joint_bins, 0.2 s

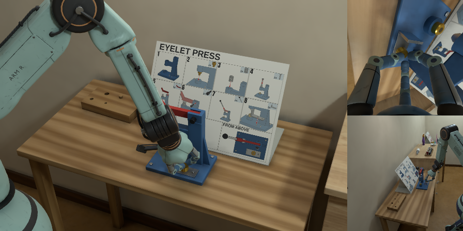R joints 58 39 118 95 27 -129, 318 -387 835, 47 -8 -88, 83 -29 47, 9, tips 0 -10 145, 12 7 147, -12 7 146. Torso joints 279. Base. Camera -668 -692 1748, 77 26 -59, 29 -96 -4

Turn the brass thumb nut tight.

128 124 127 111 127 147 77 128 120 127 133 130 128 124 131 128 128 128 128 128
